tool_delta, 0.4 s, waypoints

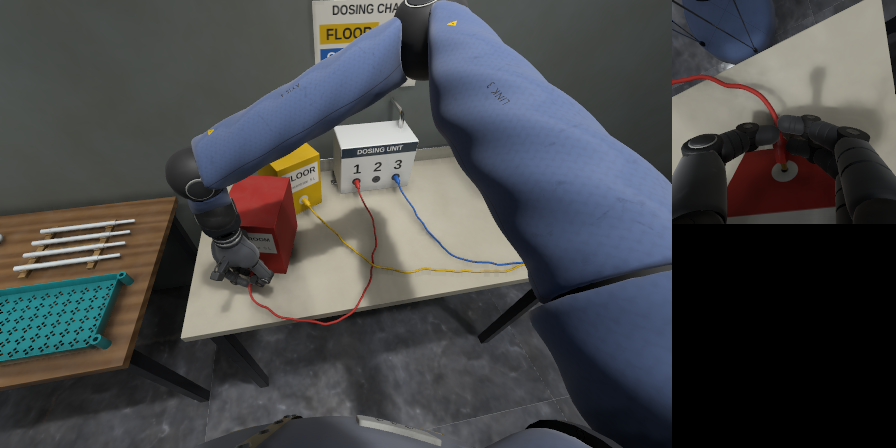R -232 637 364, 1 100 0, -96 1 29, 2, tips 0 -16 160, 15 2 159, -15 13 162. Base. Head 0 48. Camera 687, 0 75 66, 100 0 0

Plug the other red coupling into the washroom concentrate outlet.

R484504500503499500498t500511493i500494496m500490495 B500500500 E500500
